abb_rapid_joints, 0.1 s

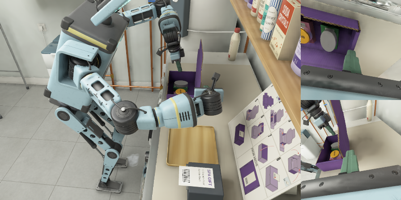R joints 100 48 -65 70 -37 75 -78, 602 -218 1027, 1 94 -33, 100 0 3, 0. L joints 131 26 -101 112 84 -80 87, 486 72 951, 27 1 -96, 0 100 1, 0. Torso joints 396. Base. Camera 473 -1098 1631, -11 79 -61, 99 11 -3
T_ROB_R: MoveAbsJ [100.3,48.4,-65.1,70.1,-37.3,74.8,-78.3], vmax, fine, tool0;
T_ROB_R: g_MoveTo 0.0;
T_ROB_L: MoveAbsJ [131.3,25.6,-101.0,111.9,83.9,-80.3,86.6], vmax, fine, tool0;
T_ROB_L: g_MoveTo 0.0;
Set_torso [395.9];
Set_base [0.0,0.0,0.0];

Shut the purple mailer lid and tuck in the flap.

T_ROB_R: MoveAbsJ [100.3,47.5,-65.2,71.8,-38.0,72.6,-76.8], vmax, fine, tool0;
T_ROB_L: MoveAbsJ [130.3,25.4,-101.8,111.7,82.7,-79.6,86.8], vmax, fine, tool0;
T_ROB_L: g_MoveTo 0.3;
Set_base [-0.2,0.0,0.0];
